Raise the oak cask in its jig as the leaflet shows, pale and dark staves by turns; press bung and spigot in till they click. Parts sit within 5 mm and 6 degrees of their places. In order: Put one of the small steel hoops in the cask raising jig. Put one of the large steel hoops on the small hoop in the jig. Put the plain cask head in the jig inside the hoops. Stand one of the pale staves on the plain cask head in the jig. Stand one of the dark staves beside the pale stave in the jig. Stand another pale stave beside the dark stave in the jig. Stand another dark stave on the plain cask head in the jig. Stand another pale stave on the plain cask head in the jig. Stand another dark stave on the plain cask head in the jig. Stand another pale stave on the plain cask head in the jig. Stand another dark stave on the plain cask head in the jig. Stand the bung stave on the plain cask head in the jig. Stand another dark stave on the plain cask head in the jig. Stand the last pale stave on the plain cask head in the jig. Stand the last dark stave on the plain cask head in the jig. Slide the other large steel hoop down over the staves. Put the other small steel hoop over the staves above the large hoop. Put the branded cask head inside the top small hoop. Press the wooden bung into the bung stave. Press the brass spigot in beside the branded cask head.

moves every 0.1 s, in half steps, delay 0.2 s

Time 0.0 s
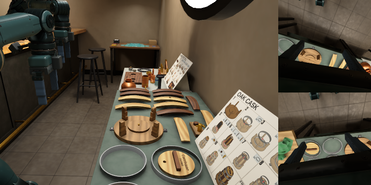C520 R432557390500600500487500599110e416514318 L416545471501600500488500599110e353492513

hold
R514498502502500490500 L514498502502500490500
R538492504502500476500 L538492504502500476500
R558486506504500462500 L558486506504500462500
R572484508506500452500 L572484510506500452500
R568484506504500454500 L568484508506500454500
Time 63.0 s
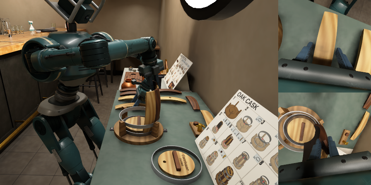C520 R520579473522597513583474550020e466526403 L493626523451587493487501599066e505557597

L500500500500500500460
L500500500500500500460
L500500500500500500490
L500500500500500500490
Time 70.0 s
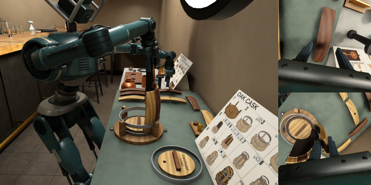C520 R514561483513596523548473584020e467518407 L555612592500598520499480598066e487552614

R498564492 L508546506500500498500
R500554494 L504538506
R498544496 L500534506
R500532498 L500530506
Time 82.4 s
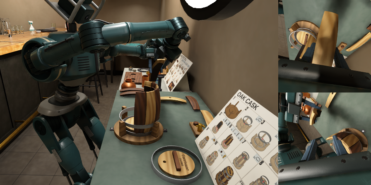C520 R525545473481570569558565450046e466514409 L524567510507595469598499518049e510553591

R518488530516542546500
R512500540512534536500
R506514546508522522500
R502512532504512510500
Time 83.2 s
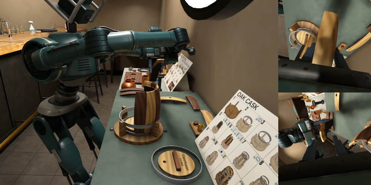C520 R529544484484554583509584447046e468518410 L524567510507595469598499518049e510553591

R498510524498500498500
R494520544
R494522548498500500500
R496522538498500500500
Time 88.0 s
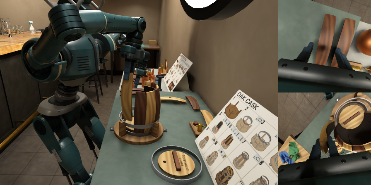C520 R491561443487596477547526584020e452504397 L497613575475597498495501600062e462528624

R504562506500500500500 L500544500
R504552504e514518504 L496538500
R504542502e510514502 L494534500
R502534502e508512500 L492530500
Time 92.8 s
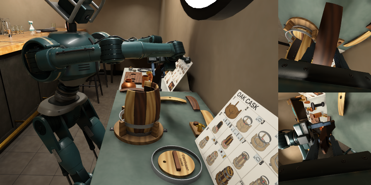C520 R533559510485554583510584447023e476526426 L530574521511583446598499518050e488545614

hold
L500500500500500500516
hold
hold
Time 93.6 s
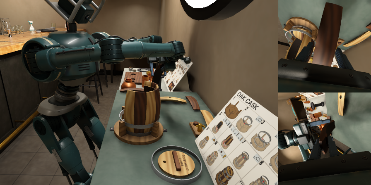C520 R533559510485555582510584446020e476526426 L530573522510583446598499518066e487545614

R458496502492484496500 L506458554506482510500
R418494504482468492500 L520498556514468518500
R392492501476458490500 L532540550518454524500
R378490493472452490500e478438494 L538570542522446528500
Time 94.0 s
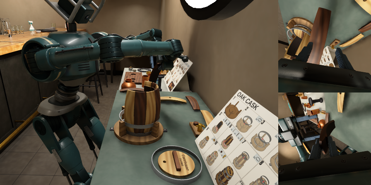C520 R520559510474563573523578442020e475522425 L532567534511588453593507535066e483542617

R374492479472446486500e474434494 L540580538522442528500
R376494463472444482500 L542582538522438526500
R388494445474444478500 L540580538524438522500
R396494431476442476500 L540582540526438520500e530518478
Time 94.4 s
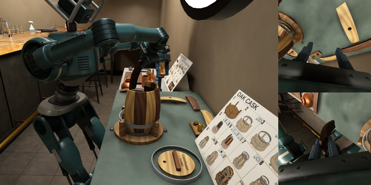C520 R493557504460580544556560443020e469508422 L541585542508596473565516574066e488545614

R414496420478442474500 L542580540524438516500
R428498410480440472500e450458458 L542576538524438514500
R443498402486438474500e450470448 L534568532522446512500
R457498398490438478500e454488440 L524550524518458508500
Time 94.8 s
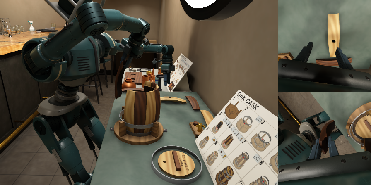C520 R477556488464592517584540463020e459497414 L549600550504600491528508596066e495550608

R473498396496436486500e460506436 L514528514510478504500
R489500398498432492500 L504508504502494500500
R512500408500432496500 L500500500
R534500418500434500500
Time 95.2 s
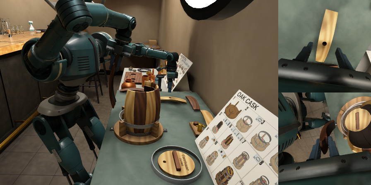C520 R471556463474596496595527513020e450498401 L553607553501600499508501600066e498552605

R544502434500444502500
R542502450500456500500e504516490
R524500472498476500500
R508500492498492500500
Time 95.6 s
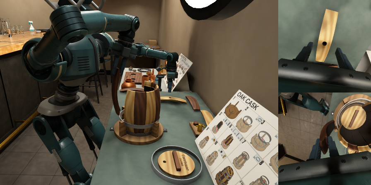C520 R479557451477596487584527548020e450504395 L553607553501600499509501600066e498552605

hold
R500500500
R502502500 L500504500
R518516508502500500500 L506522500
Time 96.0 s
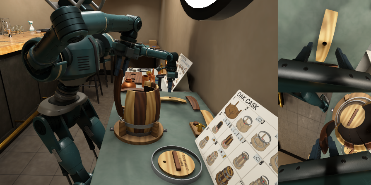C520 R480557450477596486583527549020e451504396 L553607553501600499509501600066e498552605

R532536514 L512542500
R530554510 L514552502
R516564506 L512552502
R506560502 L508544500
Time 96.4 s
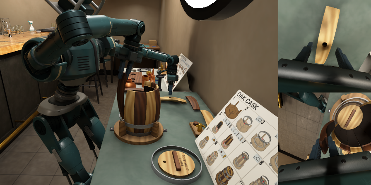C520 R485566452477596486583527549020e455508398 L555617554501600499509501600066e499555604

R504552502 L502538500
R504542502 L500534500
R504534500e504510500 L500532500
R502522498 L500522500
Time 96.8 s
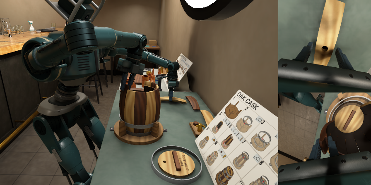C520 R486576453477596486583527549020e458514397 L556624554501600499509501600066e499558603

R502510498500500498516 L500510500502500500460
L500504500502500500460
R500500500 L500502498500500500460
L500500500500500500460
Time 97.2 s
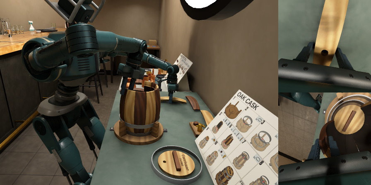C520 R486579453477597487583526549036e458515397 L556627554501600500509500600051e500559602

L500500500500500500490
L500500500500500500490
R502494500 L500494500500500500490
R508462506 L500460500
R518428512502504502510 L496422496496504498500
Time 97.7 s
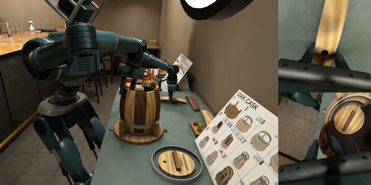C520 R486579453478597487583526549036e458514397 L556627554501600500509500600049e500559602

R532430522510522506500 L484404480490522494500
R542454530518544510500 L472406464484542492500
R548478532524556512500 L466418452480554490500
R550492534526560512500e512520502 L460432446478558488500
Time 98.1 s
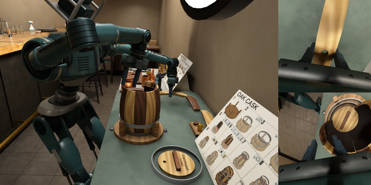C520 R493566457472596498589527536046e460511401 L553608549505600492525506597049e497553606

R552496534526562512500e510520500 L458436444478560486500
R552496534526564512500e508522496 L458436444478562484500
R554494534526562516500e508524498 L458436444478560480500
R554492534526560520500 L456434444478558476500
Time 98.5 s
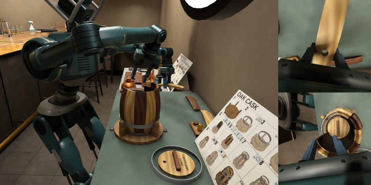C520 R503564464469591526595532503046e462516401 L545595539508597476562514577049e493549610

R554492534526556526500 L458434444478558474500
R554492532526552532500 L460438448478556474500
R552492532528548540500 L464448456482548476500
R550490532528544546500 L472458466486536482500
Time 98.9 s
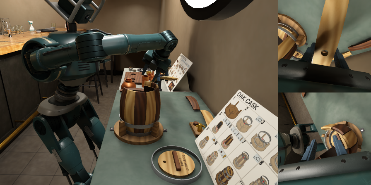C520 R515562472472578557581551470046e466523403 L535581526511590457591508540049e490546613

R550488532528540546500 L486476480492520490500
R554488532530540548500
R554490532528540548500 L500500500
R550492538526538546500
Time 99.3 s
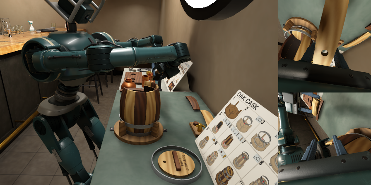C520 R528560480473549583539584463046e472533410 L530574520510584447598499518049e490546613

R534498550522530534500
R520508554514520522500
R508506536506508510500
hold
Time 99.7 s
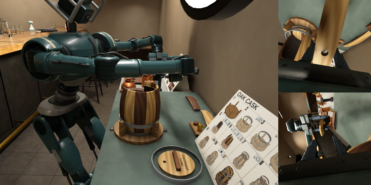C520 R535559489481530593508595471046e474541415 L530574520510584447598499518049e489546613

hold
hold
hold
R496508526
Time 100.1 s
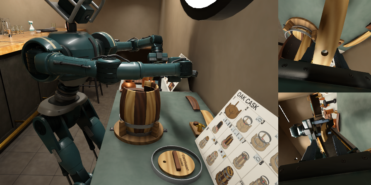C520 R536560492482528594505596472046e474541416 L530574520510584447598499518049e489546613

R492514548
R492514550498500500500
R494510542e504496512
R494510536500502500500e502496508
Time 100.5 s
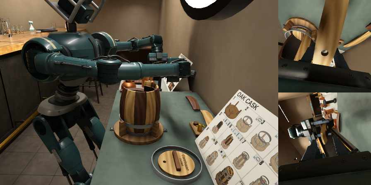C520 R535562498482529594505596472046e475542418 L530574520510584447598499518049e489546613

R496510530500502500460
R498506516500500500460
R498502506500500500460
R500500500
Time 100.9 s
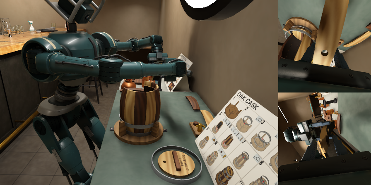C520 R533564506483529594505596471046e476542420 L530574520510584447598499518049e489546613

hold
hold
R500500500500500500460
R500500500500500500467
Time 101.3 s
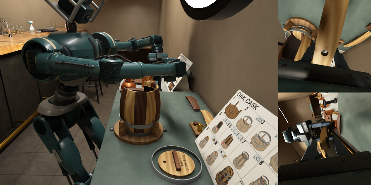C520 R533564506483529594505596471033e476542420 L530574520510584447598499518049e489546613

hold
hold
L500500500500500500517
hold
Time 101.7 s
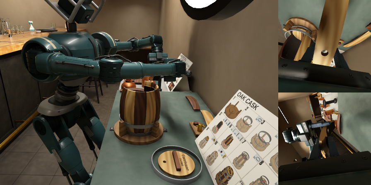C520 R533564506483529594505596471020e476542420 L530574520511584447598499518049e489546613

R500498500
hold
L500494502
L496468518
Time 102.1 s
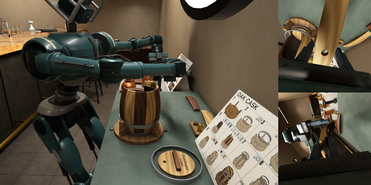C520 R533564506483529594505596471020e476542420 L530574520511584447598499518066e489546613

R494498500500498500500 L498446538
R462494504490486496500 L514454548506502498500
R426490506476474492500 L538478550512502498500
R400486505468464488500 L564520544518504496500
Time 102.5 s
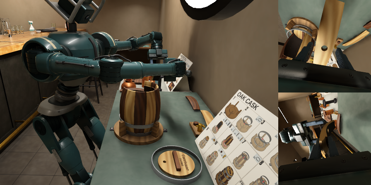C520 R530563506479533592508595468020e476540419 L531565527511585449598498518066e487543615

R386484501464458486500 L582556534522504494500e534514476
R384484491464456482500 L590572530524504494500
R386484479464454478500 L592572530526504492500
R392486463464452476500 L592574530526504492500
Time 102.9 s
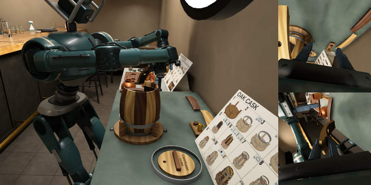C520 R509560506462555574527583452020e473524416 L545572535512591460599493515066e493546610

R400488451466454474500e466424490 L592572532526504492500
R410490442470454470500e460428486 L592572532526504492500
R422492434474452468500e456438480 L592572530526504492500
R440494424478450468500 L594572531526504492500
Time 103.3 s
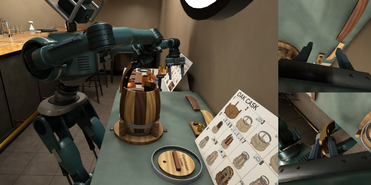C520 R486558498456579542560561448020e465508413 L565588542515596477599486510066e502552601

R456496416480448468500 L592570530526504492500
R474498410486446472500 L578558526522502492500
R492498410492444480500 L558544520516502492500
R506500420496450488500e478508464 L532524510510502494500
